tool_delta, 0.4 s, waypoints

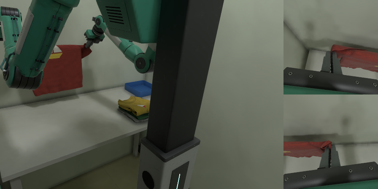R -323 230 1279, -54 75 39, 67 10 73, 3. L -649 223 1026, -41 75 52, 79 0 62, 3. Base. Camera 603, 3 38 92, 100 -9 0

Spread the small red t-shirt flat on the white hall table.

R505498503500501500497 L503493503500501500497 B500500500
